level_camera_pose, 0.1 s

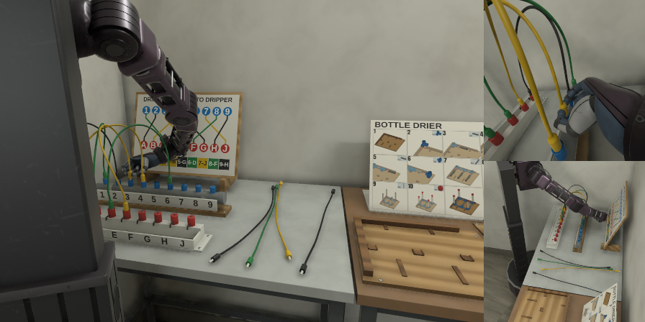R -376 322 980, -30 54 -79, -95 -6 32, 2, tips 16 28 90, 16 49 92, 6 38 53, -9 36 47, -18 35 42. Base. Camera 420, 0 27 96, 100 1 0
R406581495470554421405494532002t500500500i500500500m500500500r500500500l500500500 B500500500

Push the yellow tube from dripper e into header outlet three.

R406581495470554421405494532000t500510494i501489494r500499501
